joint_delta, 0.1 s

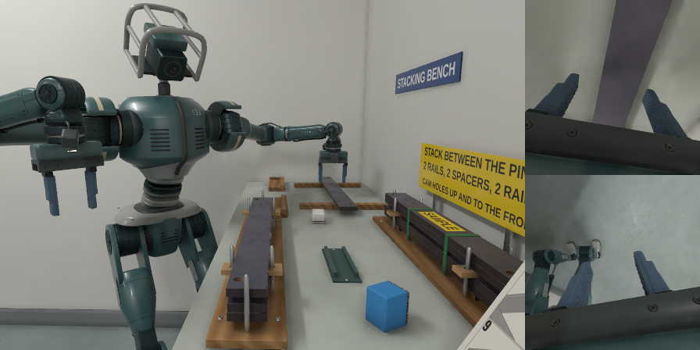R joints 88 77 -73 119 -83 103 35, 368 -340 172, 0 1 -100, 13 -99 -1, 56. L joints 108 120 -101 95 -99 96 -67, 177 652 78, -1 0 -100, 66 75 -1, 86. Torso joints 391. Base. Camera 1097 -457 335, -77 62 -16, 63 78 -1

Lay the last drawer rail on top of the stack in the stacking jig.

R499500500500499499500500 L504495497444491491449500
